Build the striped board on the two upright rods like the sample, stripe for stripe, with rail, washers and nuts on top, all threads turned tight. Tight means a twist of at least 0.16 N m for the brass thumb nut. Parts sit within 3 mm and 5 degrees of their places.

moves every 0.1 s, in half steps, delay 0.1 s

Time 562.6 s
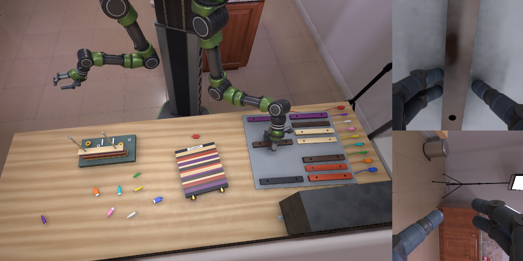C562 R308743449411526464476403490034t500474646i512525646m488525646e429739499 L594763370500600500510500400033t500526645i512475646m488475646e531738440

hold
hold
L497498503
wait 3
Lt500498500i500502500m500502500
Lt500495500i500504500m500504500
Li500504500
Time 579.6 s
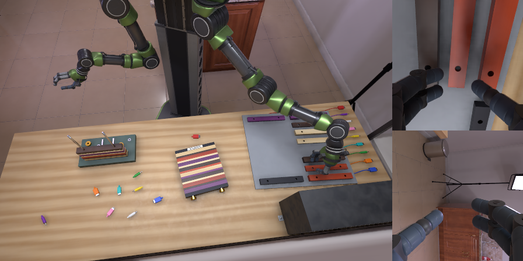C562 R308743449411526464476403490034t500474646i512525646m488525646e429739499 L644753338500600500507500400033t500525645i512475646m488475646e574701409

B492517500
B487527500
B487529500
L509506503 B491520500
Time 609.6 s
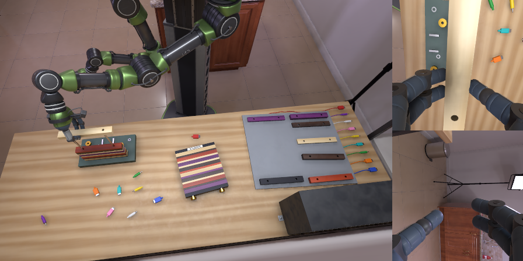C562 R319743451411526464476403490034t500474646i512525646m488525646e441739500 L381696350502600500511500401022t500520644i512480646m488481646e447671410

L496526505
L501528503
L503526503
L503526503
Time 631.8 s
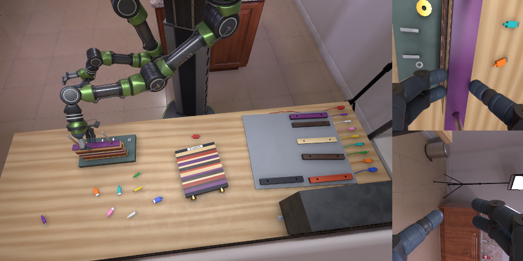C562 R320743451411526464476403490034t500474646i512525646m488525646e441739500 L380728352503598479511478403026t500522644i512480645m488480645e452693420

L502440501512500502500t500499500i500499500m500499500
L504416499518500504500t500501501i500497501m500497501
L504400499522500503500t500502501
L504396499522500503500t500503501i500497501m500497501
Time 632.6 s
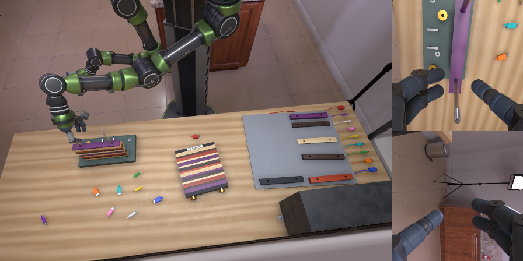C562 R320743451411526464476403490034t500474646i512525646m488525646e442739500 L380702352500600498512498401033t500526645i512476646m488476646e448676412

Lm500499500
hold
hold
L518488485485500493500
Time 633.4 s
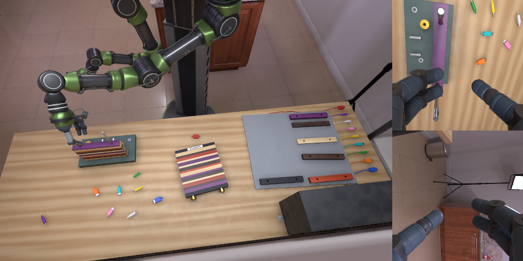C562 R320743451411526464476403490034t500474646i512525646m488525646e441739500 L386698344510598480512479403034t500526645i512475646m488475646e448677412

L605476381422494470500
L613470384425496473500
L616464387428496476500
L621460391431500479500
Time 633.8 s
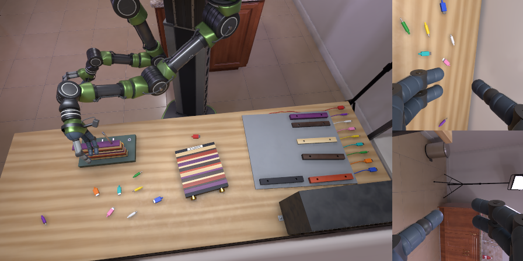C562 R320743451411526464476403490034t500474646i512525646m488525646e441739500 L404693322526577442508438422034t500526645i512475646m488475646e455691413

L626458395432502482500
L630458400438506483500
L635460404441510487500
L642464408449516487500
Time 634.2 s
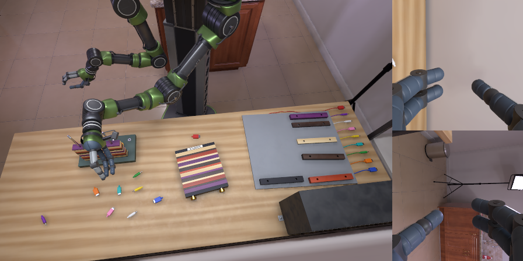C562 R320743451411526464476403490034t500474646i512525646m488525646e441739500 L428685301532542415498411455034t500526645i512475646m488475646e471708410

L649470415455520489500
L654476423461524491500
L660482431466526493500
L665492441474530496500
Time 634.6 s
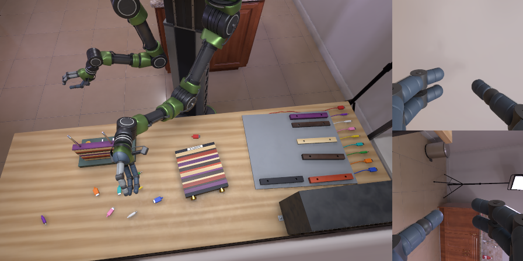C562 R320743451411526464476403490034t500474646i512525646m488525646e441739500 L450680288524521405489404476034t500526645i512475646m488475646e485717409

L668498453482532498500
L667508467490534499500
L663512479496534501500
L663520491503534503500
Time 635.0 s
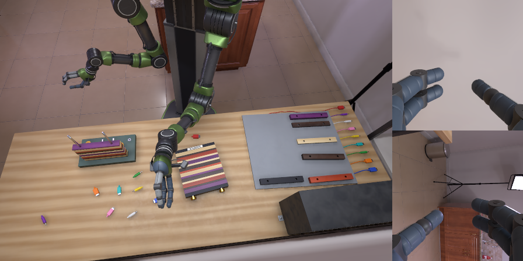C562 R320743451411526464476403490034t500474646i512525646m488525646e441739500 L482680280503511401484402489034t500526645i512475646m488475646e509728411

L665526505509534505500
L667530518515534507500
L665534530518532508500
L664538540522528510500
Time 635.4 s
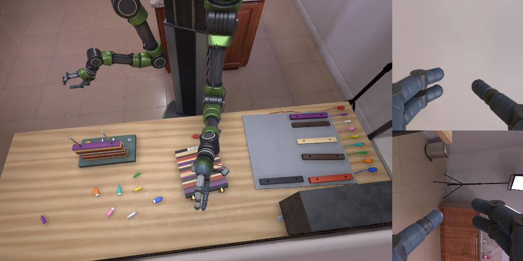C562 R320743451411526464476403490034t500474646i512525646m488525646e441739500 L507685281485516403485402486034t500526645i512475646m488475646e521731414

L659542547526524511500
L657546555530520510500
L653548560533516509500
L650550563533512509500
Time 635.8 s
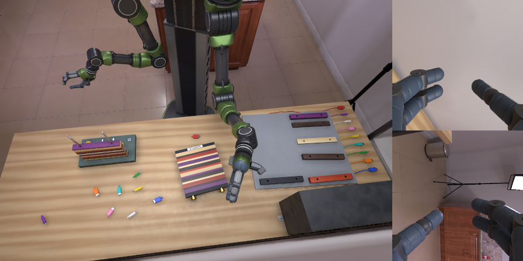C562 R320743451411526464476403490034t500474646i512525646m488525646e441739500 L534693289470530409488405473034t500526645i512475646m488475646e533733418

L649550565534508507500
L647552564535504508500
L647554566538502506500
L644556567538498506500
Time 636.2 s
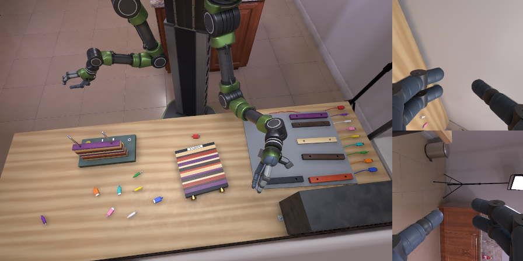C562 R320743451411526464476403490034t500474646i512525646m488525646e441739500 L560703300463545419491411455034t500526645i512475646m488475646e544732421

L644556567539494504500
L642558567539490503500
L642558567540488501500
L640558566540488499500
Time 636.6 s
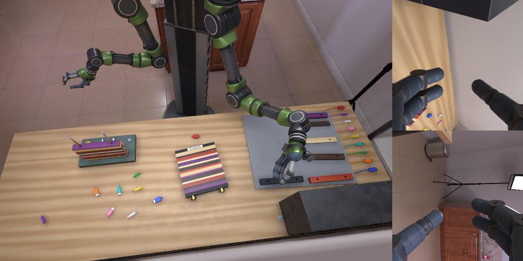C562 R320743451411526464476403490034t500474646i512525646m488525646e441739500 L585713311464562430495424435034t500526645i512475646m488475646e554730422

L640560566541486497500
L638562567542484495500
L637562569542482493500
L637562571545482492500
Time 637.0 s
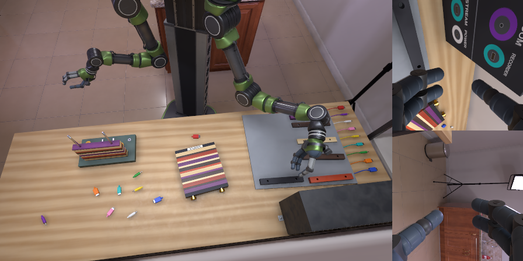C562 R320743451411526464476403490034t500474646i512525646m488525646e441739500 L609725323470578444501442419034t500526645i512475646m488475646e565725422

L634562572546482488500
L631564574547482484500
L629566575551484479500
L623568573553488475500
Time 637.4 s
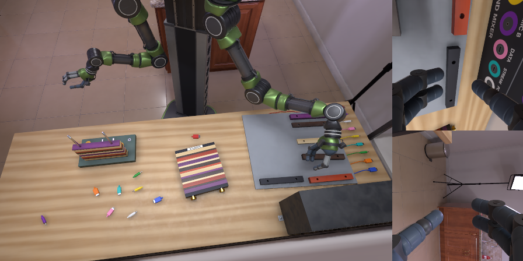C562 R320743451411526464476403490034t500474646i512525646m488525646e441739500 L636738337483593468508469405034t500526645i512475646m488475646e577716420

L616568570553492474500
L592562558546498475500
L564556542535500478500
L536538525520502485500
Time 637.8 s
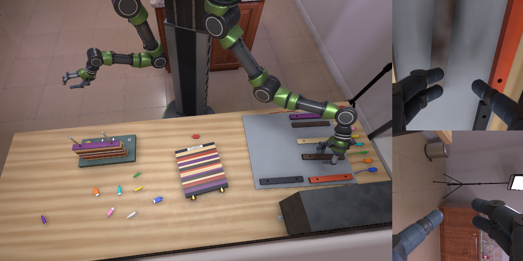C562 R320743451411526464476403490034t500474646i512525646m488525646e441739500 L652749347495600493508494401034t500526645i512475646m488475646e583710418

hold
L503504505503500497500
L499498502
hold
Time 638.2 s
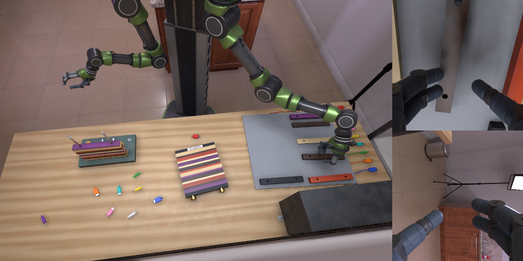C562 R320743451411526464476403490034t500474646i512525646m488525646e441739500 L656753350499600500508500400034t500526645i512475646m488475646e584708417

hold
L499508508500504500500
L499520515501508498500
L499526521501510498500
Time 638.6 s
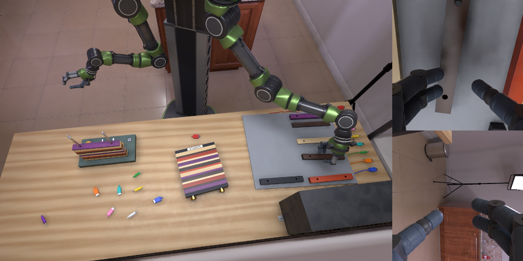C562 R320743451411526464476403490034t500474646i512525646m488525646e441739500 L656754350500600500507500400034t500526645i512475646m488475646e584708417

L497526520499510497500
L497526514
L497526508500504500500
L499526504
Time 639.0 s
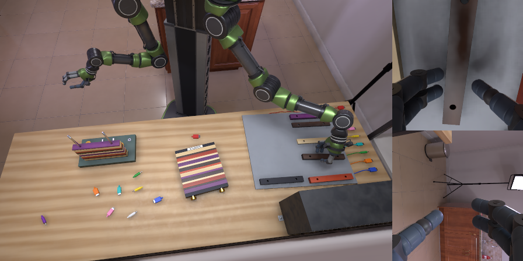C562 R320743451411526464476403490034t500474646i512525646m488525646e441739500 L656759353501600500502500400034t500526645i512475646m488475646e584710419

L499526502
L499518502
hold
hold
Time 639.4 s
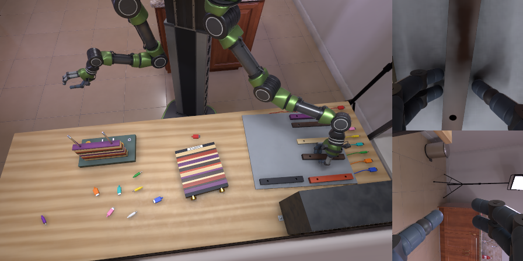C562 R320743451411526464476403490034t500474646i512525646m488525646e441739500 L656763353500600500501500400034t500526645i512475646m488475646e584710419

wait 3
L497496503
L495496503
hold
hold
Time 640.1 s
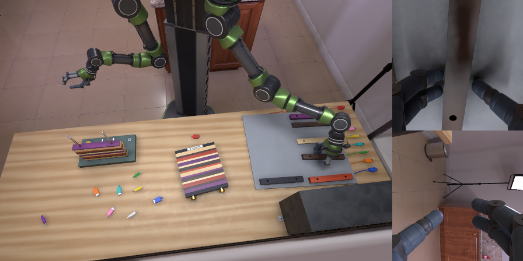C562 R320743451411526464476403490034t500474646i512525646m488525646e441739500 L655763353500600500501500400034t500526645i512475646m488475646e583710419

hold
Lt500496500i500504500m500504500
Lt500495500
Lt500495500i500504500m500504500
Lt500495500i500505500m500504500
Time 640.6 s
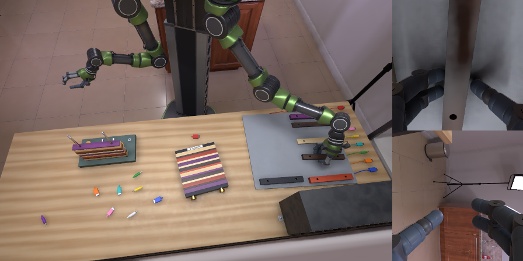C562 R320743451411526464476403490034t500474646i512525646m488525646e441739500 L655763353500600500501500400029t500523645i512478646m488477646e583710419

Lt500500499i500500501m500505500
Lt500495498i500503499m500503499
Lt500487495i500509497m500508497
Lt500479492i500515494m500513495
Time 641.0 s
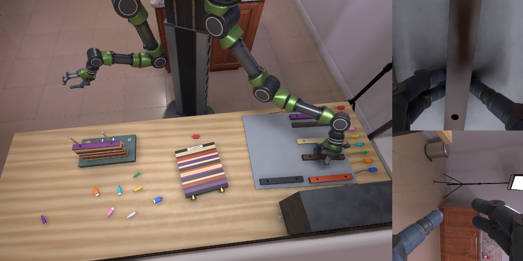C562 R320743451411526464476403490034t500474646i512525646m488525646e441739500 L655763353500600500501500400025t500521645i512479647m488480647e583710419

L499492504t500479491i500516494m500515494
L497466503498500499500t500480492m500516494
L494434498491500501500t500481492i500517494
L480402477465500505500
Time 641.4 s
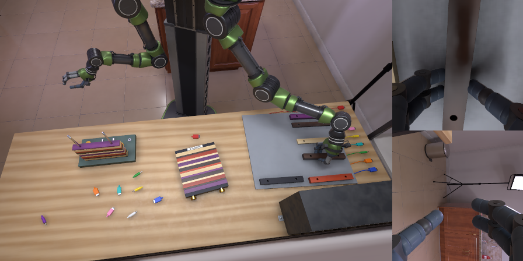C562 R320743451411526464476403490034t500474646i512525646m488525646e441739500 L655759352500600499501499400022t500519644i512480646m488480646e583711419

L465382453437502506500
L448372434417504504500
L437366424410506499500
L425366420411506494500
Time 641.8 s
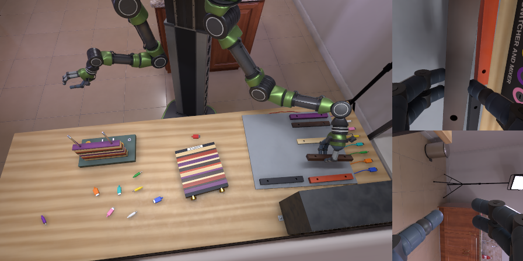C562 R320743451411526464476403490034t500474646i512525646m488525646e441739500 L649741343498593464500464407022t500519644i512480646m488480646e580715423

L419366420417504489500
L413368420422502487500
L410372421427498484500
L404376421434494482500
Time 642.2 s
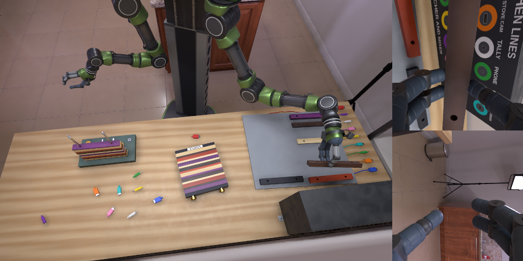C562 R320743451411526464476403490034t500474646i512525646m488525646e441739500 L636718328503566425494425434022t500519644i512480646m488480646e571724427

L398380421439488482500
L389384421443484481500
L381392420449480483500
L372402421455474483500
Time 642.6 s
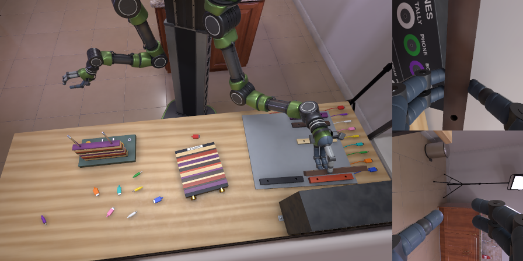C562 R320743451411526464476403490034t500474646i512525646m488525646e441739500 L616694311516532407487407466022t500519644i512480646m488480646e556731426

L363410425461470485500
L353424430467466485500
L344432437473462487500
L336446447482460490500
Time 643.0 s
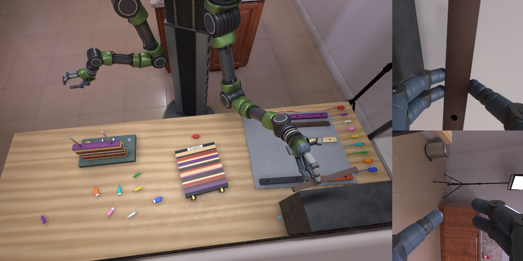C562 R320743451411526464476403490034t500474646i512525646m488525646e441739500 L596681299534512407483403482022t500519644i512480646m488480646e546732422

L331454458488462492500
L326464471493464496500
L322470485497466497500
L320480497502468501500
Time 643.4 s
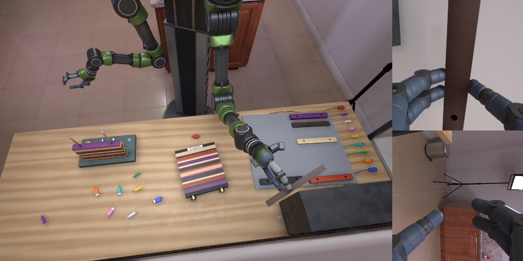C562 R320743451411526464476403490034t500474646i512525646m488525646e441739500 L563674291556504417483403484022t500519644i512480646m488480646e529731415

L319486505505472504500t500482493m500517494
L320496514510476508500
L322500521511480510500
L324506529515482513500
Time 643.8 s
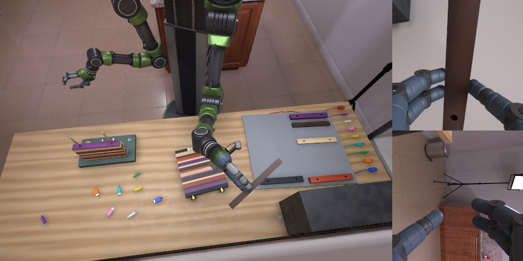C562 R320743451411526464476403490034t500474646i512525646m488525646e441739500 L536673292567508426488403478022t500519644i512480646m488480646e517729411

L326510535518486516500
L329514540521490520500
L331520545523494520500
L332524547527498522500
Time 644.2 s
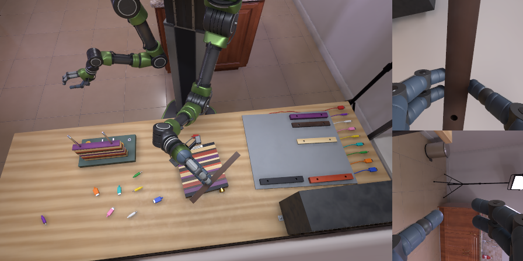C562 R320743451411526464476403490034t500474646i512525646m488525646e441739500 L506675298571522434500405468022t500519644i512480646m488480646e502723407

L334526550528500522500
L335528552532504525500
L338530555535508527500
L339532558539510528500
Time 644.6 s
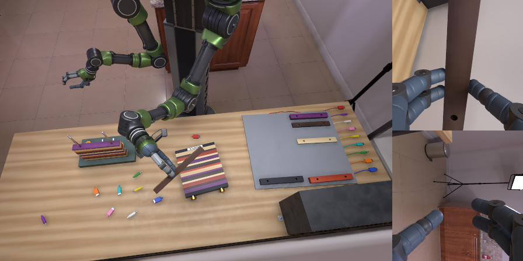C562 R320743451411526464476403490034t500474646i512525646m488525646e441739500 L476681306567543439512413452022t500519644i512480646m488480646e486716407

L343534559541514529500
L344534562545516530500
L345532566547518530500
L346528569550522534500
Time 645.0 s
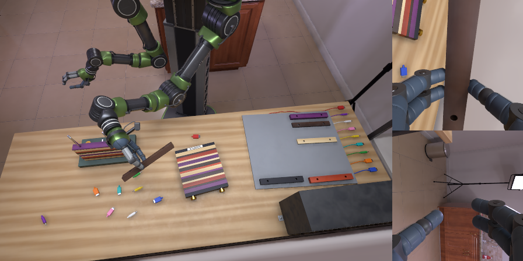C562 R320743451411526464476403490034t500474646i512525646m488525646e441739500 L448688316553567448521430431022t500519644i512480646m488480646e472707408

L349524574551524536500
L352520577554526539500
L354514582558526541500
L360506584559526543500
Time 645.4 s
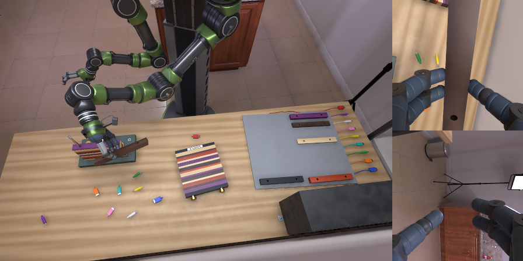C562 R319743451411526464476403490034t500474646i512525646m488525646e441739500 L420693329530589466521459411022t500519644i512480646m488480646e461695408

L370498581557526542500
L392494569547520537500
L421492554533514528500
L455494533520506517500
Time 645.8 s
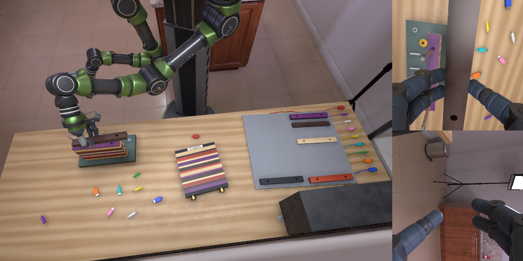C562 R320743451411526464476403490034t500474646i512525646m488525646e441739500 L396694344504600496513496401022t500519644i512480646m488480646e453681407

hold
hold
Lm500518493
hold
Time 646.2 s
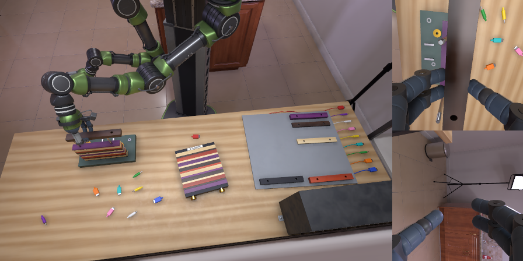C562 R320743451411526464476403490034t500474646i512525646m488525646e442739500 L393693346501600500512500401022t500519644i512480646m488480646e453680407

hold
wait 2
L506500500
L508500501
hold
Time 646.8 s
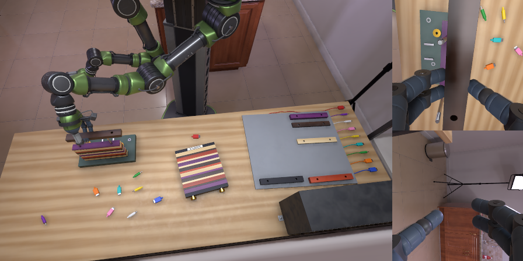C562 R320743451411526464476403490034t500474646i512525646m488525646e441739500 L394693345501600500512500401022t500519644i512480646m488480646e453680407

hold
hold
L482500511
L459504520
L438504528501502498500
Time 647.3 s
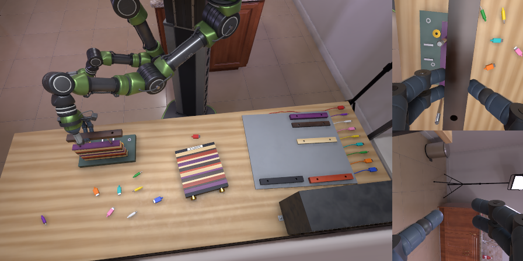C562 R320743451411526464476403490034t500474646i512525646m488525646e441739500 L392694346501600500512500401022t500519644i512480646m488480646e452678407

L433506530
L446510524
L465518518
L485522508
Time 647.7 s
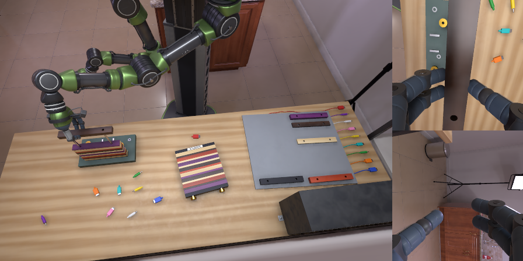C562 R319743451411526464476403490034t500474646i512525646m488525646e441739500 L382695350502600500511500401022t500519644i512480646m488480646e448672410

L497524503
L501526503
L503528503
L503526503
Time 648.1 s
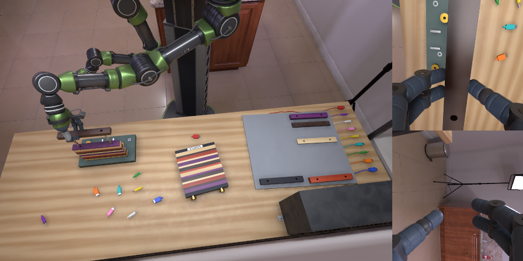C562 R320743451411526464476403490034t500474646i512525646m488525646e442739500 L380700351502600500511500401022t500519644i512480646m488480646e447672411

L503524503
L504516501
hold
hold
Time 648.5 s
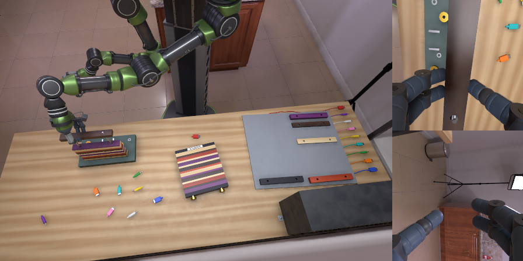C562 R320743451411526464476403490034t500474646i512525646m488525646e442739500 L380704351502600500511500401022t500519644i512480646m488480646e448674411

hold
hold
L504510501504500499500
L504526499508500501500
L504552499
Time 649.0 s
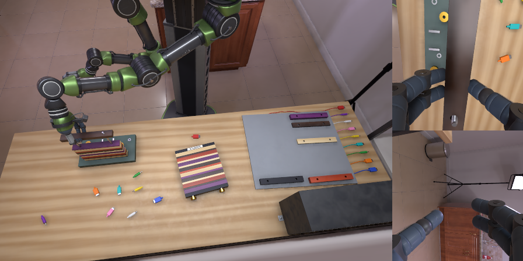C562 R320743451411526464476403490034t500474646i512525646m488525646e442739500 L380706351502600502511502401022t500519644i512480646m488480646e448674411

L504572501
L504582501
L504576501
L504558501
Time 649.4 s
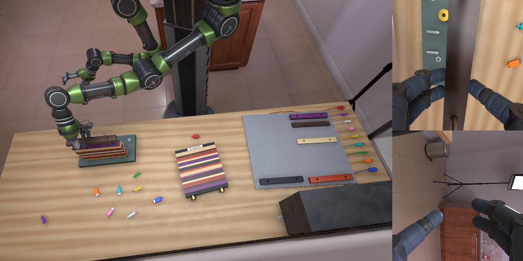C562 R320743451411526464476403490034t500474646i512525646m488525646e441739500 L380718351502600504511504401022t500519644i512480646m488480646e449678411

L503542503
L504522501
hold
Lt500483494
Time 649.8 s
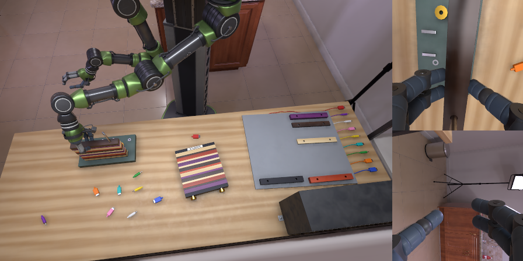C562 R320743451411526464476403490034t500474646i512525646m488525646e441739500 L380725351501600504511504401022t500519644i512480646m488480646e450681411

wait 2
Lt500491497i500508497m500509497
Lt500499500i500500501m500500501
Lt500501500i500498500m500498500
Lt500503500i500497500m500497500
Li500497499m500497499
Lt500502500
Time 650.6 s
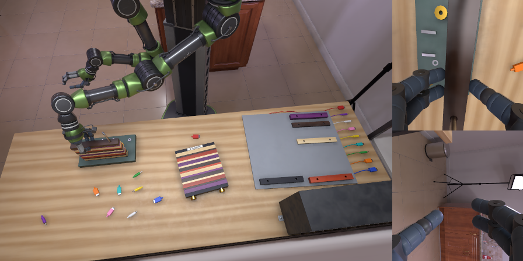C562 R320743451411526464476403490034t500474646i512525646m488525646e441739500 L380725351501600504511504401028t500522645i512477647m488477646e450681411

Lt500502500m500499500
Lt500502500i500499500
L503482503t500502500
L503458503497500501500m500499500
L501424503t500502500
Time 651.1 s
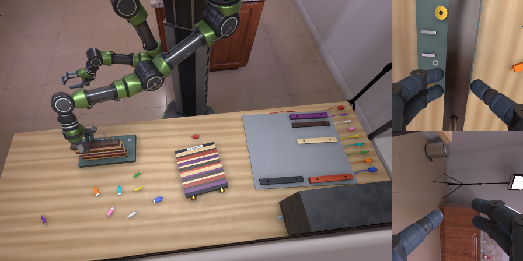C562 R320743451411526464476403490034t500474646i512525646m488525646e441739500 L380724351501600504511504401032t500525645i512475646m488476646e450681411

L503394503495500503500
L503386503495498503500t500501501
L503400503496498501500
L504430501
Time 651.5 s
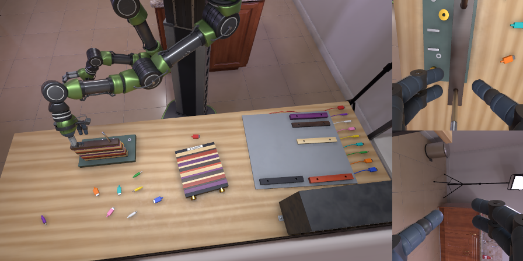C562 R320743451411526464476403490034t500474646i512525646m488525646e442739500 L380707351500600501512501401034t500526645i512475646m488475646e449677411

L504462501498500499500
hold
hold
hold
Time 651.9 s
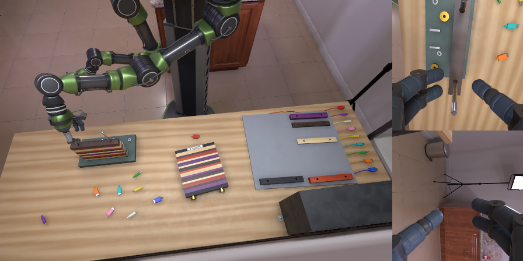C562 R320743451411526464476403490034t500474646i512525646m488525646e441739500 L380701351500600500512500401034t500526646i512475646m488475646e448673411

L518490483487500494500
L539486460475500487500
L568492430458498480500
L592504407449496477500
L610512391442494477500
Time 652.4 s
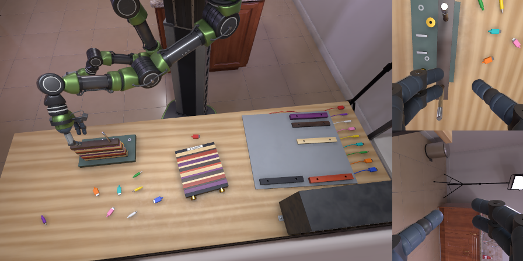C562 R319743451411526464476403490034t500474646i512525646m488525646e441739500 L385699345506599488512487402034t500526646i512475646m488475646e449677411

L621510384440494478500
L627506386442494478500
L632500390443494481500
L634496395444494483500
